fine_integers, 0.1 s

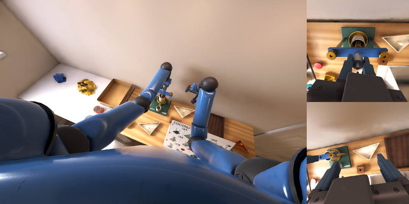R 553 -208 367, 42 0 -91, -22 -97 -11, 94. L 641 8 261, 0 0 -100, -39 -92 0, 27. Base. Camera 97 10 962, 49 8 -87, 15 -99 0
55342,-20761,36697,-29909,3767,-6511,9400,64102,757,26118,-30792,6218,-29,2673,0,0,0

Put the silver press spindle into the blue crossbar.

55305,-20760,36716,-29907,3767,-6516,9400,64033,738,25679,-30792,6223,-36,1879,3,-2,-2
